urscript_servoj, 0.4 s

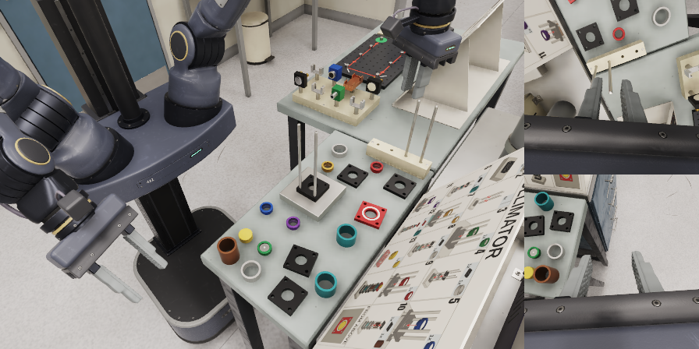R joints -16 14 -23 117 22 13 129, 510 -216 177, 60 22 -77, 35 -94 0, 48. L joints 6 36 -8 56 -15 84 60, 565 371 229, -1 0 -100, -94 34 1, 22. Torso joints 585. Base. Camera 834 -220 630, -56 41 -72, 67 74 -9
servoj([-0.2747, 0.2419, -0.3930, 2.0476, 0.3827, 0.2300, 2.2456]) # right
rq_move(145) # right
servoj([0.1007, 0.6321, -0.1318, 0.9772, -0.2652, 1.4717, 1.0399]) # left
rq_move(204) # left
set_torso([0.585])
set_base([0.000, 0.000, 0.0000])

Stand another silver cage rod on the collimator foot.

servoj([0.1111, 0.6700, -0.2147, 0.9051, -0.2011, 1.4819, 1.3926]) # left
set_base([0.000, 0.000, -0.0004])
